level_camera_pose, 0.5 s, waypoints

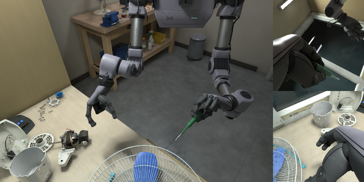R -155 547 474, 32 76 -57, -94 34 -7, 80, tips 15 -1 124, 25 94 125, 5 94 125, -11 40 66, -27 38 59. L 203 513 448, -71 34 -62, 58 78 -23, 9, tips 15 -33 124, 21 -57 125, 5 -56 125, -12 -43 56, -28 -40 50. Base. Camera 797, -3 65 76, 100 4 0
R461637368532576443406534493080t500500500i500500500m500500500r500500500l500500500 L551628362429534438558578477009t500500500i500500500m500500500r500500500l500500500 B500500500

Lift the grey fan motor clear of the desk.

R455639372520584450402515486080 L553629363426533441555580476000t502480493i499511496m500508496l500501501
